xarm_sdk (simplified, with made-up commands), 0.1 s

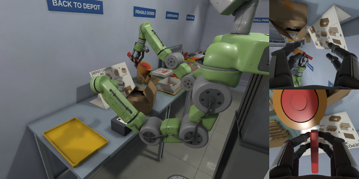R 640 -315 332, 29 -4 -96, 29 96 5, 15, tips 18 -15 146, 18 16 146, -18 16 146, -18 -15 146. L 601 28 246, 33 -84 -43, 93 36 0, 75, tips 18 46 146, 18 -45 146, -18 -46 146, -18 46 146. Base. Camera 96 716 614, 43 -80 -41, -88 -48 3
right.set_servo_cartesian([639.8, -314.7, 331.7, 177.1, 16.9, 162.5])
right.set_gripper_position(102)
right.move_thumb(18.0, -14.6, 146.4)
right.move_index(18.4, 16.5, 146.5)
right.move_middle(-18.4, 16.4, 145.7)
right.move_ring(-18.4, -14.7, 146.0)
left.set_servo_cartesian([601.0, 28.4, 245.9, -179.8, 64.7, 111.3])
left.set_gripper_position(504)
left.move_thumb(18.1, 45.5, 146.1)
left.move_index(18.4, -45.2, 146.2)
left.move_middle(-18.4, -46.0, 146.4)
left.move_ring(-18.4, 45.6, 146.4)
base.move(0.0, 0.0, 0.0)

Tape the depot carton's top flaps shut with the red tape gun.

right.set_servo_cartesian([638.7, -314.0, 333.2, 177.4, 16.5, 162.6])
right.set_gripper_position(0)
right.move_thumb(18.0, 15.8, 128.8)
right.move_index(18.4, -25.5, 119.4)
right.move_middle(-18.4, -24.3, 120.1)
right.move_ring(-18.4, 24.8, 121.3)
left.set_servo_cartesian([600.3, 29.0, 246.3, -179.8, 64.8, 111.4])
left.set_gripper_position(507)
left.move_thumb(18.1, 45.7, 146.1)
left.move_index(18.4, -45.5, 146.2)
left.move_middle(-18.4, -46.3, 146.4)
left.move_ring(-18.4, 46.2, 146.4)
base.move(-39.8, -29.7, -5.3)
